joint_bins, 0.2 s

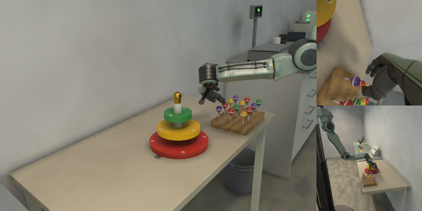R joints -41 19 65 -57 -91 36, 554 158 127, -12 -73 -67, 99 -16 0, 41, tips 20 26 148, 30 86 150, 8 86 150, -14 49 80. Torso joints 823. Camera -224 1068 547, 76 -55 -35, -60 -80 -6

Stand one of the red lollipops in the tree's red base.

130 125 129 128 131 129 92 128 128 128 128 128 128 128 128 128 128 128 128 128
